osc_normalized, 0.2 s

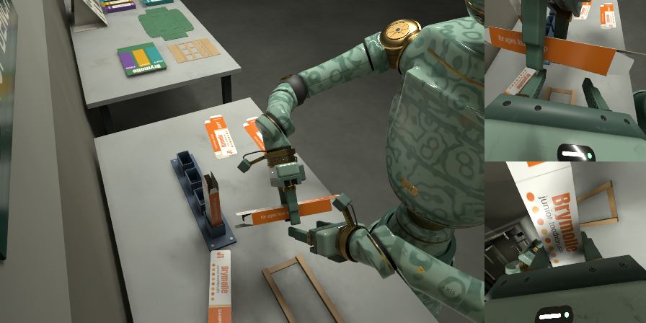R 523 6 207, 13 70 -70, -18 -68 -71, 53. L 494 32 179, 18 -80 -57, -96 -2 -28, 70. Base. Camera 813 419 847, -28 -67 -68, -91 40 -2

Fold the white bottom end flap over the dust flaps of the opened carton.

[-0.053, -0.087, -0.097, 0.051, 0.287, -0.294, 0.10, -0.167, 0.016, -0.012, -0.087, -0.012, -0.024, -0.28, 0.000, 0.000, 0.000]
